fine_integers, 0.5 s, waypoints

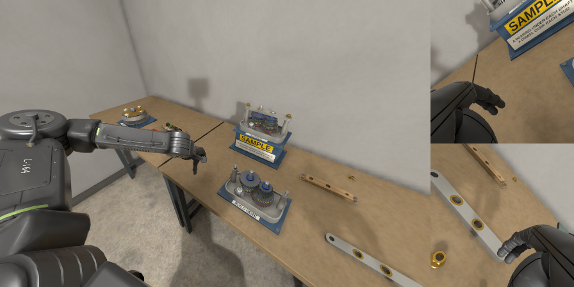R 326 -447 66, 0 1 -100, 100 -8 0, 55, tips 13 6 105, 20 73 105, 5 73 105, -9 34 56, -18 33 50. L 496 260 131, 0 0 -100, -100 -9 0, 75, tips 13 4 104, 20 -83 105, 5 -83 105, -8 -34 55, -17 -33 50. Base. Camera 131 33 576, 73 31 -62, 39 -92 0
32635,-44743,6632,-23108,-21230,-98,5451,1286,557,10453,1963,7268,10504,507,7267,10513,-857,3368,5557,-1770,3322,4954,49576,26024,13127,23183,-21179,17,7464,1264,443,10449,2006,-8297,10544,474,-8266,10536,-802,-3419,5514,-1746,-3257,4990,0,0,0

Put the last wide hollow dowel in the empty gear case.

31311,-46845,5739,-23131,-21227,-11,5505,1292,565,10455,1958,7261,10505,504,7285,10515,-860,3367,5566,-1799,3270,4908,49623,26027,13100,23185,-21178,14,7440,1249,434,10451,2000,-8309,10542,470,-8309,10536,-805,-3422,5531,-1724,-3258,4990,-4,-3,-1
